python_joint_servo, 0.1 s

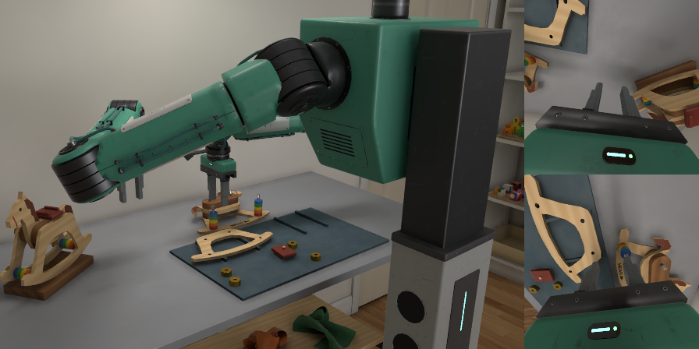R joints 62 7 -83 82 -119 89 -16, 552 70 112, 0 -1 -100, 100 -1 1, 47. L joints 47 53 -53 103 67 -95 40, 561 334 176, 0 -1 -100, 1 100 -1, 34. Torso joints 721. Base. Camera -684 951 673, 73 -61 -31, -64 -77 2
right.servo_j([1.078, 0.122, -1.450, 1.424, -2.072, 1.552, -0.286])
right.gripper.move(0.047)
left.servo_j([0.821, 0.925, -0.932, 1.791, 1.161, -1.654, 0.701])
left.gripper.move(0.034)
torso.move(0.721)
base.move(0.000, 0.000, 0.000)

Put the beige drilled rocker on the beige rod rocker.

right.servo_j([1.042, 0.078, -1.480, 1.441, -2.098, 1.541, -0.226])
left.servo_j([0.821, 0.924, -0.932, 1.791, 1.161, -1.655, 0.701])
